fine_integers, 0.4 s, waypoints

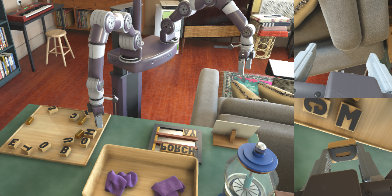R 159 -527 102, -2 1 -100, -86 51 2, 49. L 569 233 258, 16 0 -99, 0 -100 0, 94. Base. Camera 974 -1157 895, -53 66 -54, 77 64 3
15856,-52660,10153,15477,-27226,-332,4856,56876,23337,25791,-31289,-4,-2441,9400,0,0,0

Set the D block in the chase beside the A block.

26924,-46869,10157,13518,-28346,-463,3956,56840,23377,25793,-31306,-5,-2440,9400,-2,1,-2
